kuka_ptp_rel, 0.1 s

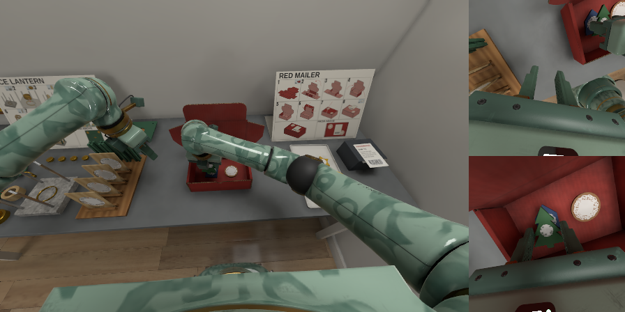R joints 63 -6 -71 73 77 -117 117, 493 74 65, 20 -4 -98, -17 -99 1, 44. L joints 64 53 -53 113 115 -118 56, 471 250 181, 9 -13 -99, -58 -81 6, 30. Torso joints 295. Base. Head -3 53. Camera 157 -3 571, 60 -3 -80, -5 -100 0

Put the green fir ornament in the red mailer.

R: PTP_REL {A1 -0.57, A2 -0.24, A3 -0.42, A4 -1.26, A5 -1.40, A6 1.85, A7 -1.20}
R: GRIP(34.7)
